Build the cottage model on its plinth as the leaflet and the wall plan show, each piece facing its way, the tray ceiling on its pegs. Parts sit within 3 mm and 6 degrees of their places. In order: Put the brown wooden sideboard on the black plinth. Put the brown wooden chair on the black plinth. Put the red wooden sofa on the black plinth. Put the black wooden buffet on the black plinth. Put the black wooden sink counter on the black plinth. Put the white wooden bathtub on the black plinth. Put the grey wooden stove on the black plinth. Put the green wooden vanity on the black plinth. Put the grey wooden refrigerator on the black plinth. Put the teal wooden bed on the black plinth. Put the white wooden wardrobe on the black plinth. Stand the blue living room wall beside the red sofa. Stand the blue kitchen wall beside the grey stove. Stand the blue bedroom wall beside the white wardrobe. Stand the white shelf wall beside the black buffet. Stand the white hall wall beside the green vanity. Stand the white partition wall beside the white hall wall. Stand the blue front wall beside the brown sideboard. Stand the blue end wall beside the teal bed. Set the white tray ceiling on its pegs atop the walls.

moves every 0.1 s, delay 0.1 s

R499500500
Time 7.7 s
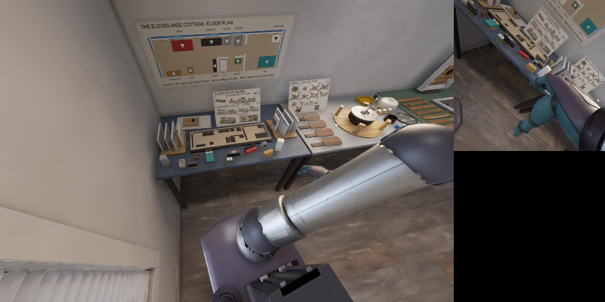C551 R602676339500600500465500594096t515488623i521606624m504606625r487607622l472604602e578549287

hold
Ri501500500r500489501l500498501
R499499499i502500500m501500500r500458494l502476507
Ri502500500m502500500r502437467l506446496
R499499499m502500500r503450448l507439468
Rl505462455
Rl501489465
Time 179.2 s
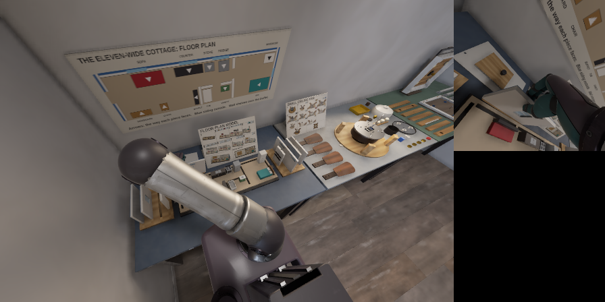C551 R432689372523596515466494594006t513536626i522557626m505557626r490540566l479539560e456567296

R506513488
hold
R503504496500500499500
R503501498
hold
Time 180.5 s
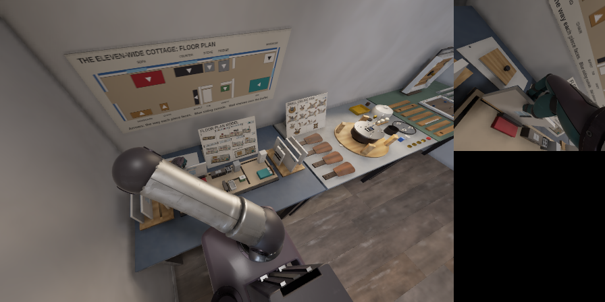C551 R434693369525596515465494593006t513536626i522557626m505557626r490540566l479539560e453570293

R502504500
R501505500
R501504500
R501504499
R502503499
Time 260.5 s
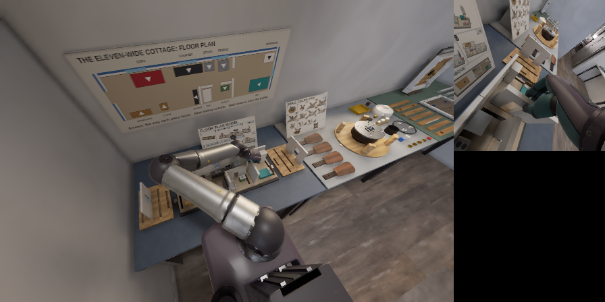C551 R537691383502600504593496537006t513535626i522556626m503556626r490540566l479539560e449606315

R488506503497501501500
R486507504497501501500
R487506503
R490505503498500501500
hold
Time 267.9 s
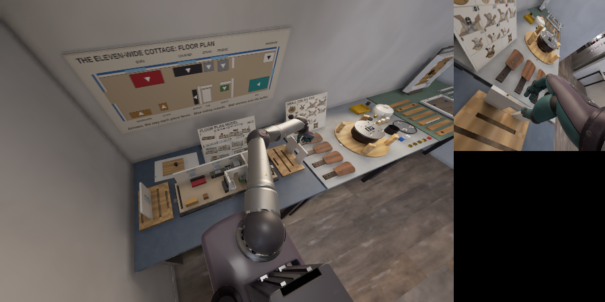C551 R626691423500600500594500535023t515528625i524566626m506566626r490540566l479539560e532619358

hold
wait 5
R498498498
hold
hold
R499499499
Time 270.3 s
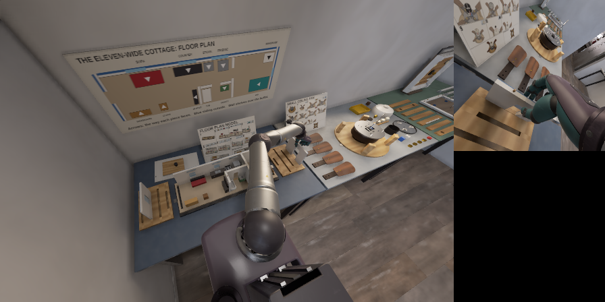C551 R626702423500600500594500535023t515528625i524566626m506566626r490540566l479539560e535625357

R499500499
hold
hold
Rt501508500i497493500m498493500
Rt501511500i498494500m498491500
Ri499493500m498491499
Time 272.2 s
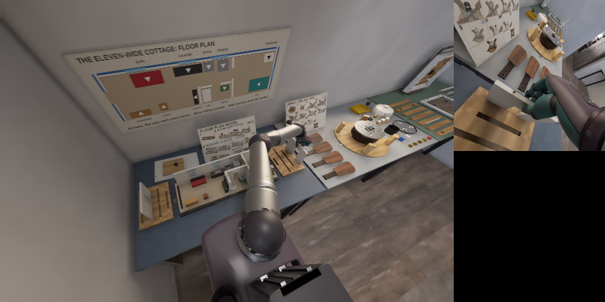C551 R627701423500600500594500535006t515533626i523554625m502555624r490540566l479539560e535625357

R499447499e490473502
R499433499t498509498i498496499m502497500
R498422498t498514496i497494498m502496500
R495419497t499519493i497491496m502493498
R485425492t501525491i498490496m502490496e478458498
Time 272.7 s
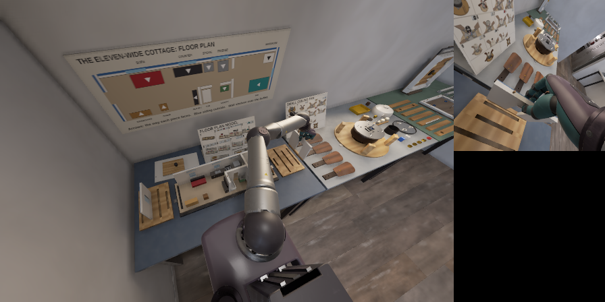C551 R626682423500600500593500535008t514533626i521555626m504556626r490540566l479539560e531614358

R472434487500499500500t502529488i500488495m501487493e464460496
R453448480500496500500t503532486i501486494e445459492
R438461474500490500500e435454486
R428475469500480501500e433446477
R423486466499471501500
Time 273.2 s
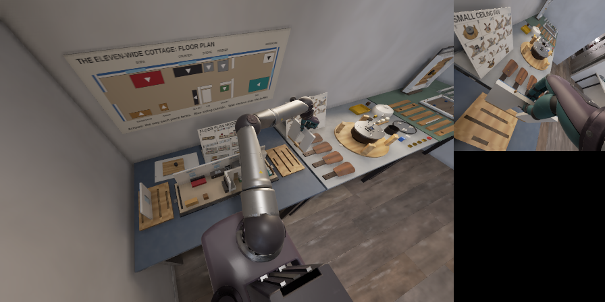C551 R615657418500600501592499539006t513535625i521556625m505556626r490540566l479539560e516596356

R421493465499464500500
R420497465498461500500e468425453
R419498465498459499500e480427449
R419498465498459499500e489433447
R419498465499459500500e496440446
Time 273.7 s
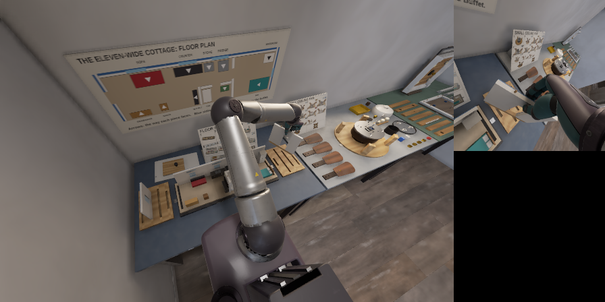C551 R584654406500600500566500575006t513535625i522556625m505556626r490540566l479539560e498569341

R420497465499459500500e500448448
R421497466499459500500e501456451
R421497466499458500500e502463453
R421497467499458500500e502469456
R421497466500458500500e502474458
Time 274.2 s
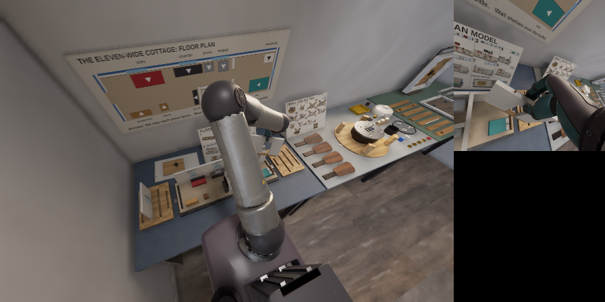C551 R549653392502600499511501599006t513535625i522556625m505556626r490540566l479539560e497546317

R421496466500459500500e502478461
R421497466500459500500e502481464
R421497466500459500500t498507499i499495498m499495497e502484467
R421497466500459500500t499510498i499491497m499492495e501487470
R421496466500459499500t500515496i498488495m499490494
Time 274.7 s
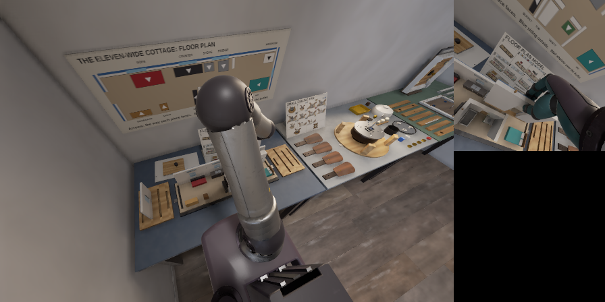C551 R521652381503600500462501592007t513534625i521556625m504556626r490540566l479539560e498539305

R421496466500459499500t503522493i499487494m501488493
R422497466499459500500t505528490i499486494m502487493
R422497466499459500500t506531488
R422497466500459500500e490500489
R422496466500459500500e486502491
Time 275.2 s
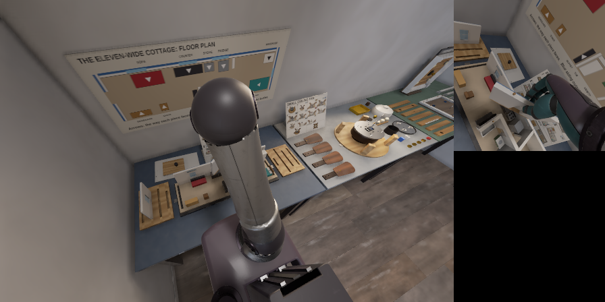C551 R486651367504600501415502553006t513533626i520554625m503554624r490540566l479539560e497535295

R422496466500460500500e483504493
R422496466500460500500e481506496
R422497466500460500500e479508498
R422497465500460501500e476511500
R423500465500462501500e472514502
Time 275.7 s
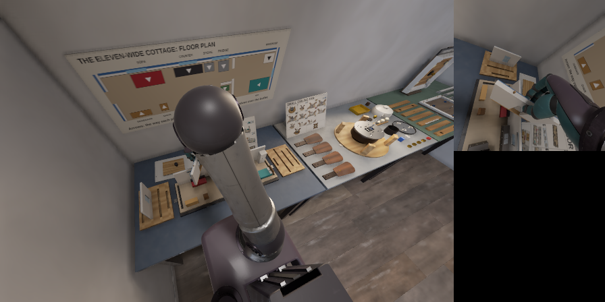C551 R458650356503600504400503506006t513533626i520555625m503554624r490540566l479539560e492537293

R424503466501465501500e469516502
R428513468501475501500e467519503
R435524471e465521503
R450540477500494501500e465525508
R466553484e465530515
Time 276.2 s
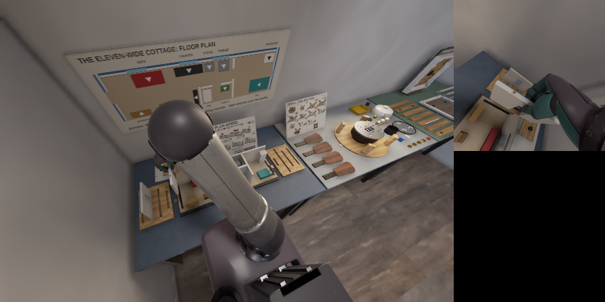C551 R426655343501600505407503464006t513533626i520555625m503554624r490540566l479539560e477545294

R482566491e466536523
R493573497e468540529
R500571499e472540530
R502562500500501500500
R503547500
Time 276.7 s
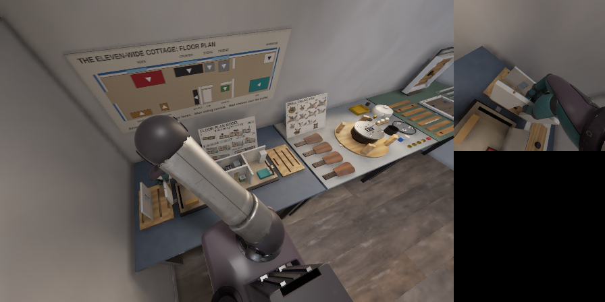C551 R419681339501600505407503462006t513533626i520555625m503554624r490540566l479539560e465560304

R503531499
R503517500
hold
R501502499
hold
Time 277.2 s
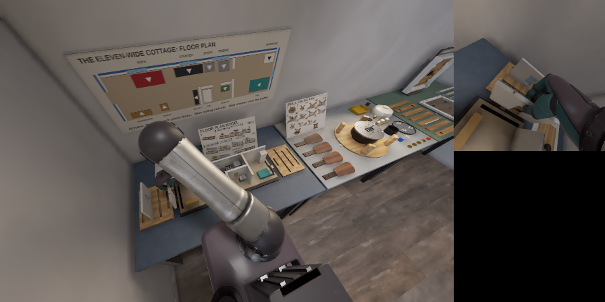C551 R419692340501600505407503463006t513533626i520555625m503554624r490540566l479539560e463565307

hold
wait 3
R503499500
hold
R503499500
hold
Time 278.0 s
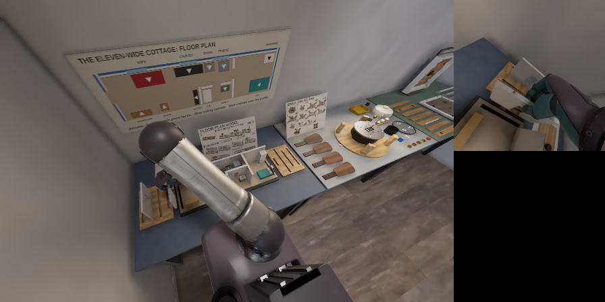C551 R419692340501600505407503463006t513533626i520555625m503554624r490540566l479539560e463565308

hold
R506501501500499499500
R509503502499499497500
R512505503499499496500
R512506503499499495500
R511505502499499496500
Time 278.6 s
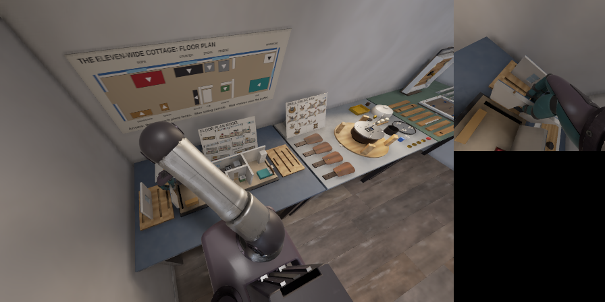C551 R422694340505600504408506462006t513533626i520555625m503554624r490540566l479539560e462566308

R509504501499499496500
R507502501
hold
hold
hold
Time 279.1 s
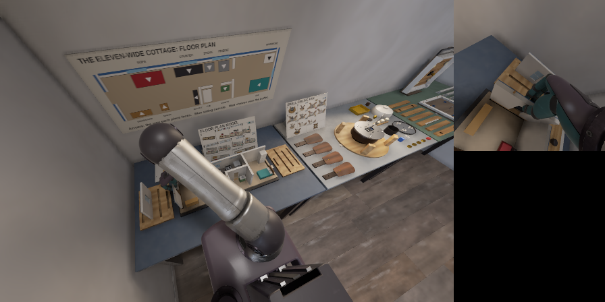C551 R425695341508600503408509461006t513533626i520555625m503554624r490540566l479539560e462567309

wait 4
R502499499
R502500499
R502502499
R502503499
R502504499
R501504499
hold
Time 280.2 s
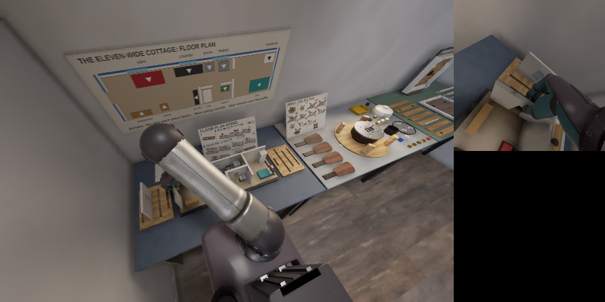C551 R425696341508600503408509461006t513533626i520555625m503554624r490540566l479539560e461568310

hold
hold
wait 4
R502500497500499500500
R502500495
R502501496499499499500
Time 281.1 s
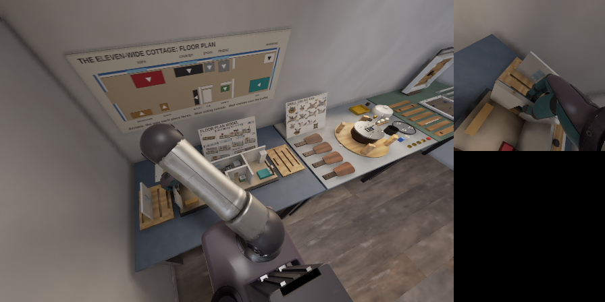C551 R425697340508600503408509461006t513533626i520555625m503554624r490540566l479539560e461568310

R502502499498500499500e496506499
R501503502497500499500
R501505504496500499500
R501505505496500499500
R501505506496500500500
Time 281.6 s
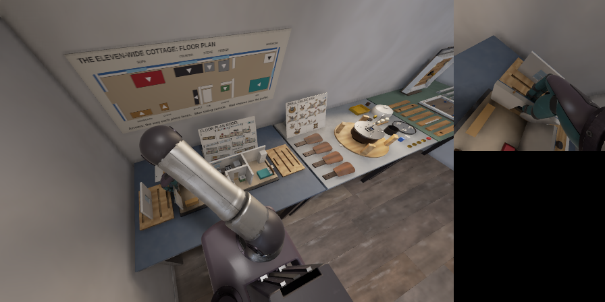C551 R425699341510599499409509460006t513533626i520555625m503554624r490540566l479539560e460571311

R500504505497500500500
R500503503
hold
R501500500
hold
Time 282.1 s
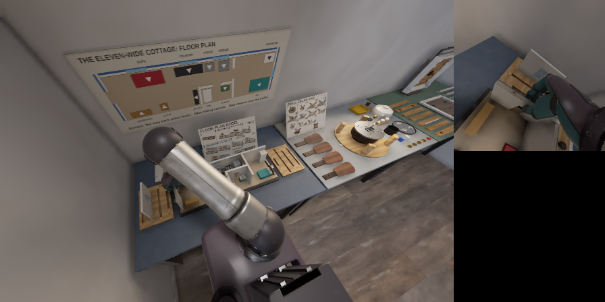C551 R425700342510599496409508460006t513533626i520555625m503554624r490540566l479539560e459573312

R501499500
R501499500
hold
Rt500505499i501498499m501498500
Rt500502500i500499500m500499500
R502499500t500499500i500501500m500501500
Rt500498499i499503500m499503499
R502498500t500496499i499505500m499505500
Rt501493498i501511499m500511500
Rt501496499i502507500m502508501
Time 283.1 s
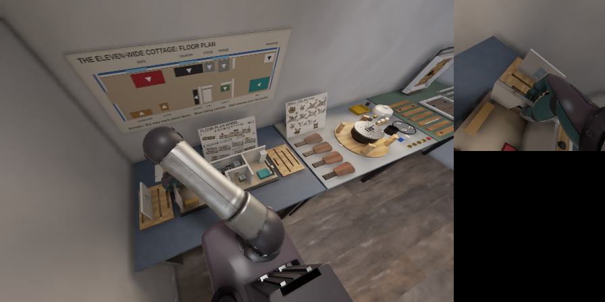C551 R425700342510599496409508460015t513529625i520560625m502559625r490540566l479539560e459574313

R502498499t501499499i503504500m503504500
R503497499t501502500
R503492500m502500500
R502485500i501500500
R498475499
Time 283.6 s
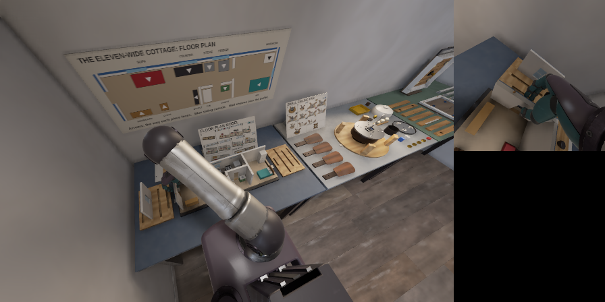C551 R425699342510599496409508460023t515527625i523565625m506565625r490540566l479539560e460573312

R492468496500500501500
R479471492501501502500e500485482
R464479488e493494480
R447490484502501503500e486505480
R435498481502502504500e481514482
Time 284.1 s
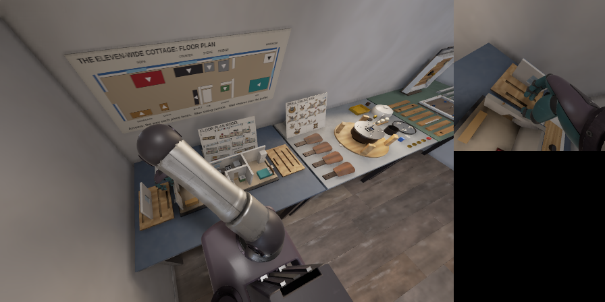C551 R415689340508600497408506461023t515528625i524565625m506565625r490540566l479539560e460567306

R430502479502502505500e479518482
R430503478502502505500
R437503479502502504500
R447503482502502504500
R462504487
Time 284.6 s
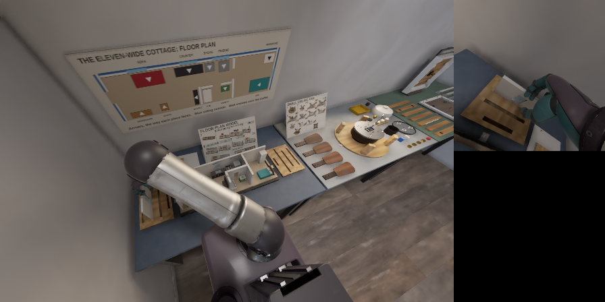C551 R391690333504600499407503463023t515528625i524565625m506565625r490540566l479539560e453573301

R476504492
R487503495
hold
hold
hold
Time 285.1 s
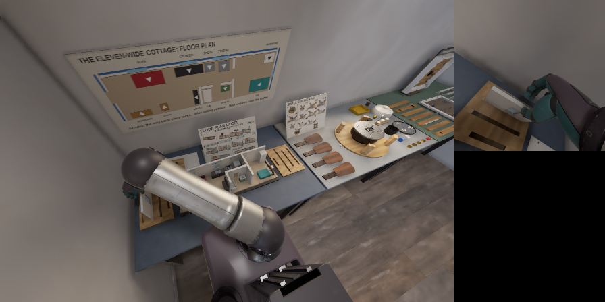C551 R382692331502600500407502464023t515528625i524565625m506565625r490540566l479539560e450578299

hold
R502499500
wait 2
R502506500500500501500
R502513500e496511503
R502522500500501502500e494517506
R501525500
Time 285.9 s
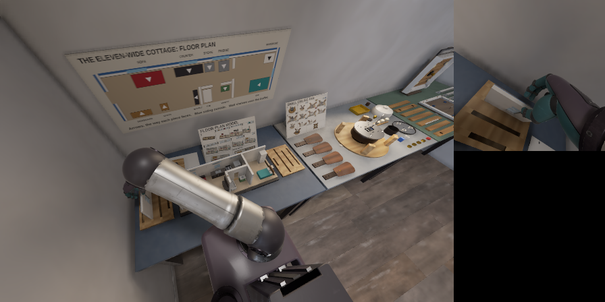C551 R382695331501600500407501464023t515528625i524565625m506565625r490540566l479539560e450580300

R501524500
R501519500
R502512499
R502506499
hold
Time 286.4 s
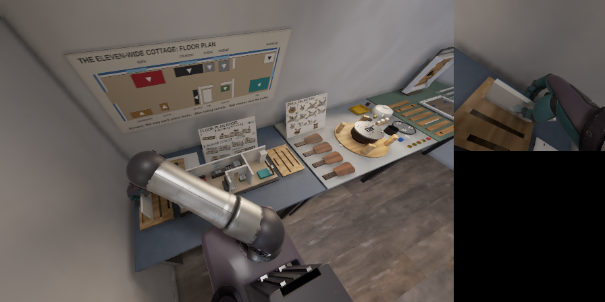C551 R382702331500600500407500465023t515528625i524565625m506565625r490540566l479539560e448585302

hold
hold
hold
Rt501511500i498494500m497492500
hold
Ri498494500m498492500
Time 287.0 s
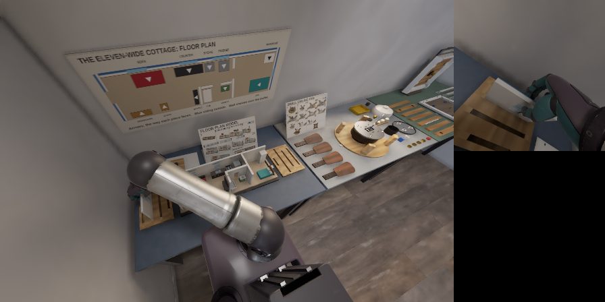C551 R382703331500600500406500465014t515533625i523563626m505561625r490540566l479539560e448585302

Rt500506499i499493499m500490498
Rt500509498i499493499m501490497
Rt501513496i499493499m501490496
Rt501518495i499493499
Rt501523493i499491498
